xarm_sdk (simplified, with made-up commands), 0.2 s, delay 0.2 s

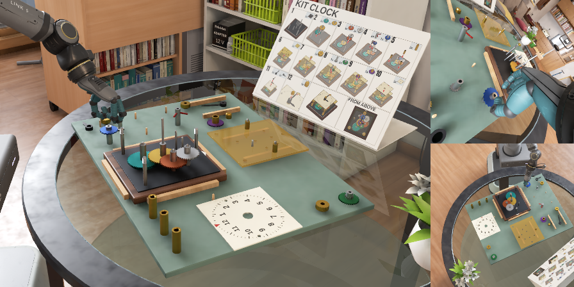R 413 75 70, 0 0 -100, 81 -58 0, 13, tips 14 21 90, 14 58 92, 5 37 63. Base. Camera 497 -1064 649, 13 86 -49, 99 -13 3
arm.set_servo_cartesian([412.5, 75.2, 69.5, 179.9, -0.1, 54.4])
arm.set_gripper_position(141)
arm.move_thumb(14.5, 21.2, 90.3)
arm.move_index(14.2, 57.8, 91.7)
arm.move_middle(5.2, 36.7, 62.6)
base.move(0.0, 0.0, 0.0)

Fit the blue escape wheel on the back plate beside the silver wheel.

arm.set_servo_cartesian([411.7, 75.1, 46.2, 179.9, -0.1, 54.4])
arm.set_gripper_position(143)
arm.move_thumb(14.6, 21.1, 90.3)
arm.move_index(14.3, 58.1, 91.5)
arm.move_middle(5.0, 36.9, 62.4)
